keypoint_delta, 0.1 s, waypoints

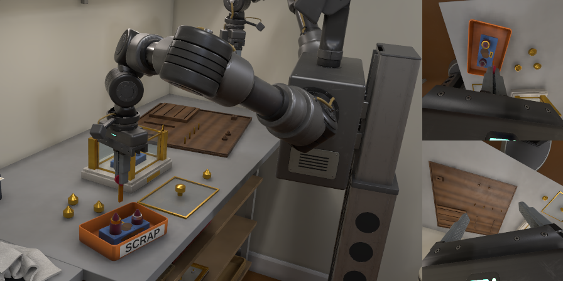R 95 340 1653, 0 100 0, 22 0 -97, 110. L -160 481 1012, 0 100 1, -77 -1 64, 3. Base. Camera 1423, 3 35 94, 100 -8 0

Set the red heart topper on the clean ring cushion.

R499501501504499501500499500 L491465544503500497496500503 B500500501
